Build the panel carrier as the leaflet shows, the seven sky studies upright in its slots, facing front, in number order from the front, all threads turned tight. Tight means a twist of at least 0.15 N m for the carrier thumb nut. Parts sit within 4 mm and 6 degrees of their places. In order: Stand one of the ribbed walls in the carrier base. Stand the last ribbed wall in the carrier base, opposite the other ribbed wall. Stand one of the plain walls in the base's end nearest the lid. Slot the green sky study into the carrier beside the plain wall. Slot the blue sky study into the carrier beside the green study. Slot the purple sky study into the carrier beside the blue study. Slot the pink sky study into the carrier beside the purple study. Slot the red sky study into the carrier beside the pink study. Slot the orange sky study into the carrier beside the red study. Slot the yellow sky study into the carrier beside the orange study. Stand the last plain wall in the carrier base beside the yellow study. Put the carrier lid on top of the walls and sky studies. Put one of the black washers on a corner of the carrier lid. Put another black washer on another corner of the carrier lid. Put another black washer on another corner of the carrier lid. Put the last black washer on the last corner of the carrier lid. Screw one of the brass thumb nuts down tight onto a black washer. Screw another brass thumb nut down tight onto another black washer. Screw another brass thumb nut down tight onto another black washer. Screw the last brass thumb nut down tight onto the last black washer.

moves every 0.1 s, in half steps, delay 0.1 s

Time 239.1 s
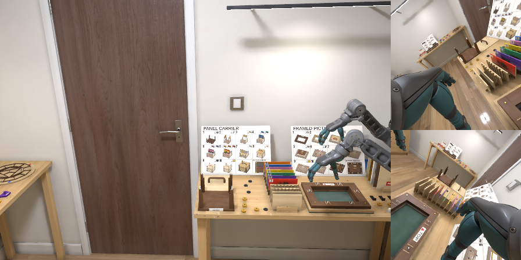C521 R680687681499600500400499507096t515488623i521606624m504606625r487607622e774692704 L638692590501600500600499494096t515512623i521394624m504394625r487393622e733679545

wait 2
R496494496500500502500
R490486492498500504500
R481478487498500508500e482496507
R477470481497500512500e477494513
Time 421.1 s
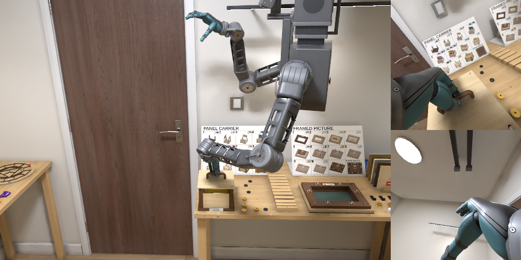C521 R501531660423533446454412511096t515488623i521606624m504606625r487607622e571612730 L523711641518598499494501400003t514464625i521445627m504447625r487448622e566647551

hold
L500506500
L500514500
L500516500
L500510500t502494498
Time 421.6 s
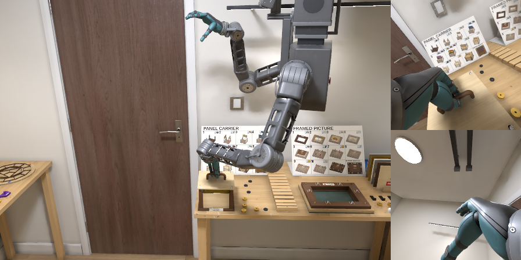C521 R501531660423533446454412511096t515488623i521606624m504606625r487607622e571612730 L523713641518598499494501400003t514464625i521445627m504447625r487448622e566648551

hold
L500502500
hold
hold
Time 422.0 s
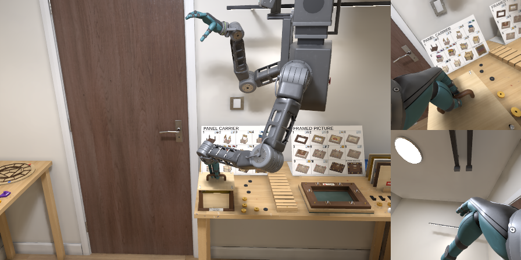C521 R501531660423533446454412511096t515488623i521606624m504606625r487607622e571612730 L523714641518598500494501400002t515463625i521446626m504447625r487448622e566648552

Lt500496499i500503499
Lt500499500i500501500
Lt500501500i500499500m500499500r500499500
Lt500503500i500497500m500496500r500496500
Lt500505500i500494500m500494500r500494500
Lt500510499i500488499m500489500r500488500
Lt500506500i500491499
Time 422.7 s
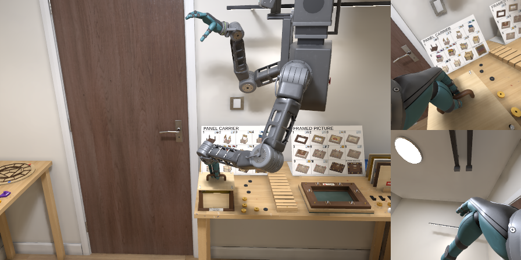C521 R501531660423533446454412511096t515488623i521606624m504606625r487607622e571612730 L523714641518598500494501400010t515467625i521441627m504443625r487444621e566648552

Lt500503500i500495499r500493500
Lt500499500
Li500501500
hold
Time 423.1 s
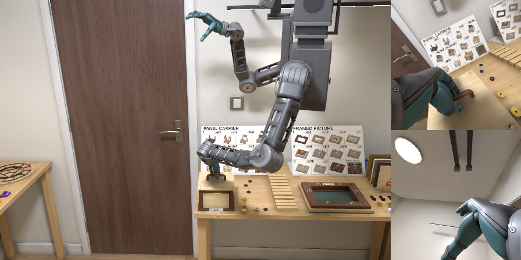C521 R501531660423533446454412511096t515488623i521606624m504606625r487607622e571612730 L523714641518598500494501400021t515471624i521435625m504435625r487435621e566648552

hold
L500494500
L500472500
L498450500
L498440500
L500444498
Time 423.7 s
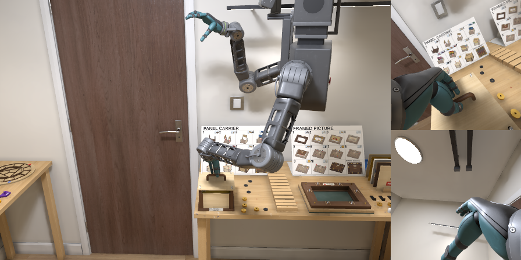C521 R501531660423533446454412511096t515488623i521606624m504606625r487607622e571612730 L523707641518598500494501400021t515471624i521435625m504435625r487435621e565646549

L500466500
L500488500
hold
hold
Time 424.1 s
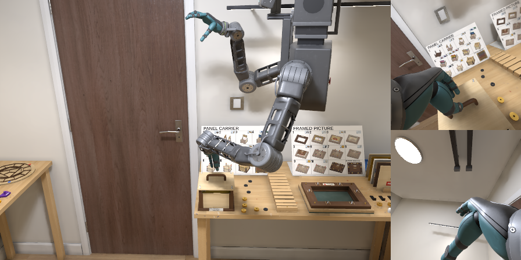C521 R501531660423533446454412511096t515488623i521606624m504606625r487607622e571612730 L523701641518598499494501400021t515471624i521435625m504435625r487435621e564645548

L500500500
Le481484490
Le460466478
Le451458474
L500500500e452456478
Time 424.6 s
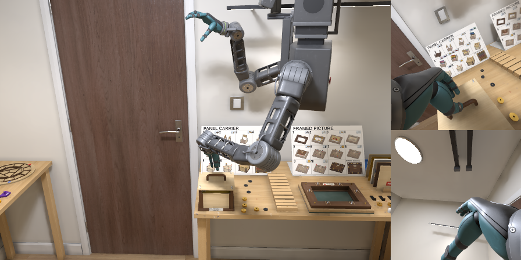C521 R501531660423533446454412511096t515488623i521606624m504606625r487607622e571612730 L523701641518598499494500400021t515471624i521435625m504435625r487435621e560642546

Le454456482
Le457456486
L500500500e459458490
Le459458494
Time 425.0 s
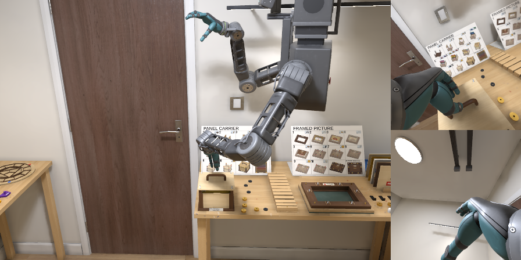C521 R501531660423533446454412511096t515488623i521606624m504606625r487607622e571612730 L523701641518598499494500400021t515471624i521435625m504435625r487435621e550633541

Le461458496
Le462458500
Le464460501
Le474472502
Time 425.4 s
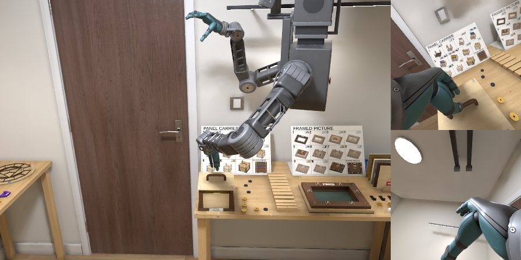C521 R501531660423533446454412511096t515488623i521606624m504606625r487607622e571612730 L523701641518598499494500400021t515471624i521435625m504435625r487435621e542624540

hold
hold
hold
hold
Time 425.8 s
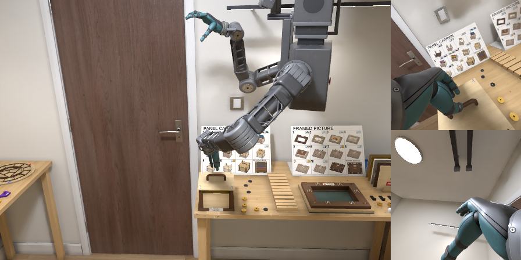C521 R501531660423533446454412511096t515488623i521606624m504606625r487607622e571612730 L523701641518598499494500400021t515471624i521435625m504435625r487435621e539620540

B502501502
B510504513
B525507531
B539510548
B548512559
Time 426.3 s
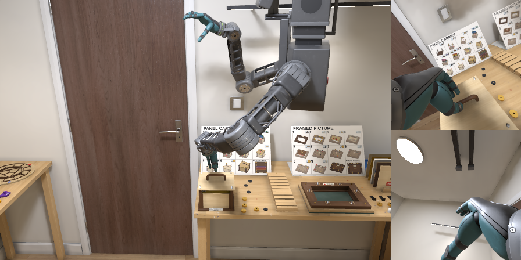C521 R493531653426533441453412509096t515488623i521606624m504606625r487607622e554612726 L516701636519598501500500400021t515471624i521435625m504435625r487435621e538620535

B549511561
B545508555
B534504541
B518502522
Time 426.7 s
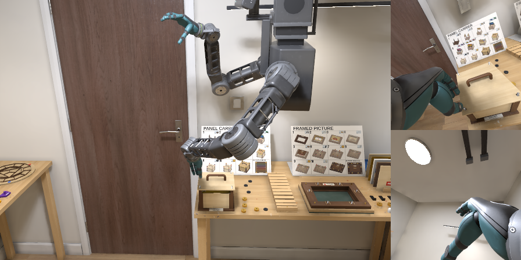C521 R474531635436533431453412501096t515488623i521606624m504606625r487607622e528612718 L499701621518598503516501401021t515471624i521435625m504435625r487435621e536620526

hold
hold
hold
hold
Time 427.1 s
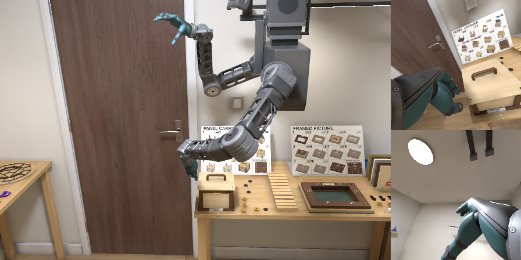C521 R470531630439533428453412499096t515488623i521606624m504606625r487607622e520612715 L496701617518598504519501402021t515471624i521435625m504435625r487435621e536620524

hold
hold
R500502500 L500502500
R500512500e500512500 L500512500e500512500
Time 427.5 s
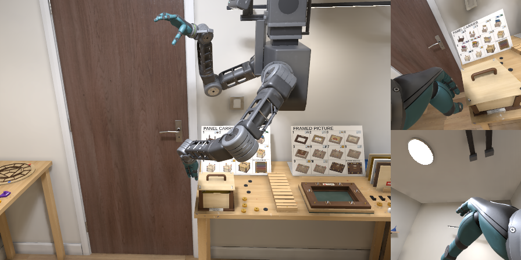C521 R470531630439533428453412500096t515488623i521606624m504606625r487607622e520612715 L496701617518598504519501402021t515471624i521435625m504435625r487435621e536620524

R500528500e500528500 L500528500e500528500
R500542500e500542500 L502542500e500542500
R500544500e500544500 L500546500e500544500
R500538500e498540500 L500540500e500542500
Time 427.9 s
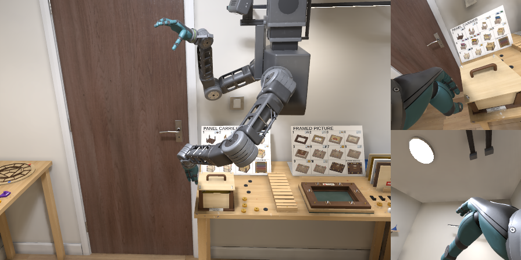C521 R470537630439533428453412500096t515488623i521606624m504606625r487607622e520618715 L496708617518598504519501402021t515471624i521435625m504435625r487435621e536625524

R500524500e498526500 L500524500e500528498
hold
hold
hold
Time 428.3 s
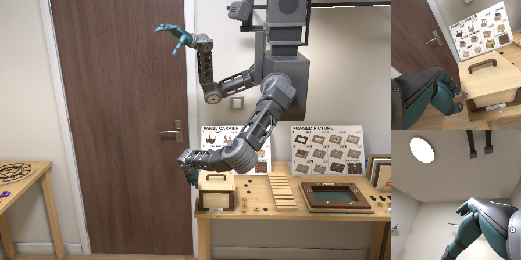C521 R470541630439533428453412500096t515488623i521606624m504606625r487607622e520623715 L496712617518598504519501402021t515471624i521435625m504435625r487435621e536631524

hold
R500502500
E494500
E475500
E445500
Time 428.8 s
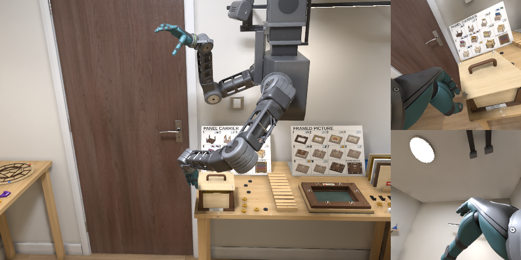C521 R470542630439533428453412500096t515488623i521606624m504606625r487607622e520623715 L496712617518598504519501402021t515471624i521435625m504435625r487435621e536631524

E411500
E381500
E361500
E353500
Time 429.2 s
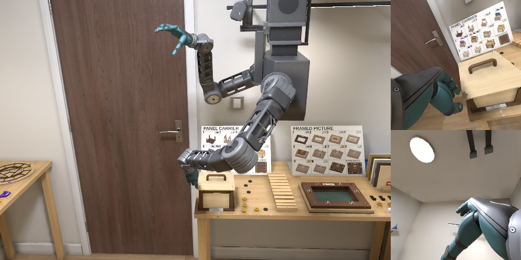C521 R470542630439533428453412500096t515488623i521606624m504606625r487607622e520623715 L496712617518598504519501402021t515471624i521435625m504435625r487435621e536631524

E358500
E374500
E402500
E438500
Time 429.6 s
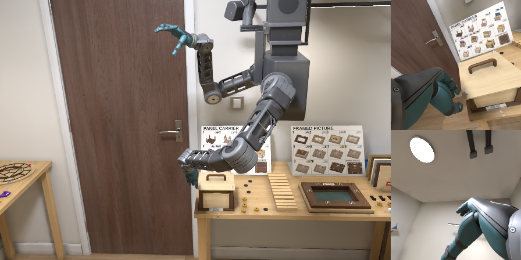C521 R470542630439533428453412500096t515488623i521606624m504606625r487607622e520623715 L496712617518598504519501402021t515471624i521435625m504435625r487435621e536631524

hold
hold
hold
hold
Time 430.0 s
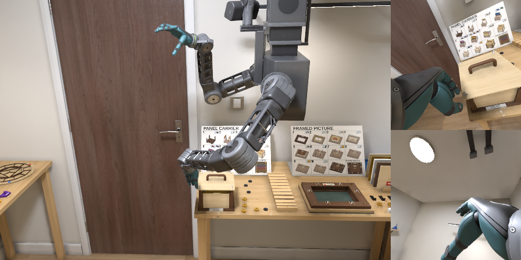C521 R470542630439533428453412500096t515488623i521606624m504606625r487607622e520623715 L496712617518598504519501402021t515471624i521435625m504435625r487435621e536631524

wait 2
L500486500
L500470500
L498464499
L500468500
